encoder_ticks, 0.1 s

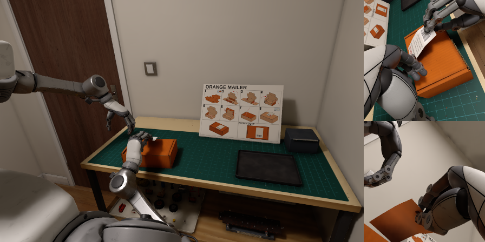R joints 32 4 -49 85 -91 -60 89, 668 64 983, 98 -11 -15, 16 8 98, 0, tips 18 45 133, 25 58 135, 7 57 135, -11 53 130. L joints 107 56 -125 70 -23 54 109, 704 220 996, -5 16 -99, -26 95 17, 81, tips 11 -2 134, 25 -100 136, 7 -100 135, -11 -101 132. Torso joints 655. Base. Camera -42 -355 1419, 86 30 -41, 29 -95 -7
2406,2092,1492,3012,1018,1366,3057,0,18,45,133,25,58,135,7,57,135,-11,53,130,3261,2686,627,2840,1782,2665,3284,81,11,-2,134,25,-100,136,7,-100,135,-11,-101,132,655,0,0,2048

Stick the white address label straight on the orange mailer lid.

2406,2100,1484,3005,1007,1370,3030,0,15,56,129,24,52,132,6,53,133,-11,52,130,3261,2686,627,2841,1782,2665,3284,81,10,-2,134,25,-99,136,6,-100,135,-11,-101,132,655,0,0,2048
